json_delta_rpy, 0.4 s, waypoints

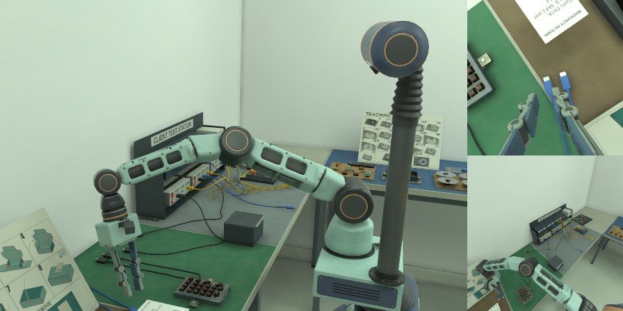R 545 324 874, -26 8 -96, 33 94 -1, 25. Base. Camera -48 1264 1536, 31 -91 -27, -95 -33 2

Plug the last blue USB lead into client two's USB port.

{"arm": {"position": {"x": -1.0, "y": 10.1, "z": -2.3}, "rotation": {"roll": 0.4, "pitch": -0.3, "yaw": 1.5}}, "base": {"forward": 0.1, "left": 0.0, "turn_left": 0.0}}
